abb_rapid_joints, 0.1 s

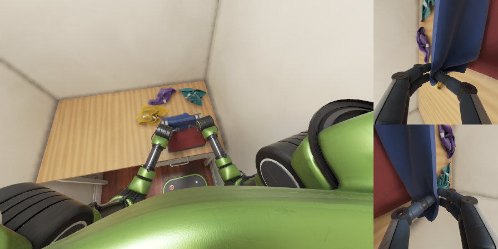R joints -8 -11 103 -2 -78 8, 524 -178 989, 81 0 -59, 59 0 81, 1, tips 0 -8 142, 12 10 146, -12 10 148. L joints -31 -5 97 -7 -80 31, 520 42 989, 81 0 -59, -59 0 -81, 1, tips 0 4 142, 12 -13 147, -12 -15 147. Torso joints 837. Base. Head -12 64. Camera 93 -14 1822, 43 -9 -90, -21 -98 0
T_ROB_R: MoveAbsJ [-8.0,-11.4,103.4,-2.0,-78.3,8.1], vmax, fine, tool0;
T_ROB_R: g_MoveTo 0.9;
T_ROB_R: Set_thumb [0.0,-8.3,142.2];
T_ROB_R: Set_index [11.5,9.5,145.7];
T_ROB_R: Set_middle [-11.5,9.8,147.8];
T_ROB_L: MoveAbsJ [-30.8,-5.0,97.3,-7.2,-80.5,31.4], vmax, fine, tool0;
T_ROB_L: g_MoveTo 0.8;
T_ROB_L: Set_thumb [0.0,3.8,141.8];
T_ROB_L: Set_index [11.5,-13.3,146.6];
T_ROB_L: Set_middle [-11.5,-14.9,146.7];
Set_torso [837.0];
Set_base [0.0,0.0,0.0];
Set_head [-12.1,63.9];

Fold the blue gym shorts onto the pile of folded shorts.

T_ROB_R: MoveAbsJ [-8.9,-15.2,102.4,-2.2,-74.8,9.1], vmax, fine, tool0;
T_ROB_R: g_MoveTo 0.0;
T_ROB_R: Set_thumb [0.0,15.5,128.5];
T_ROB_R: Set_index [11.5,-11.1,134.9];
T_ROB_R: Set_middle [-11.5,-16.7,133.6];
T_ROB_L: MoveAbsJ [-33.1,-8.2,96.1,-7.0,-77.3,34.1], vmax, fine, tool0;
T_ROB_L: g_MoveTo 0.0;
T_ROB_L: Set_thumb [0.0,-18.3,128.0];
T_ROB_L: Set_index [11.5,10.4,134.9];
T_ROB_L: Set_middle [-11.5,8.3,136.0];
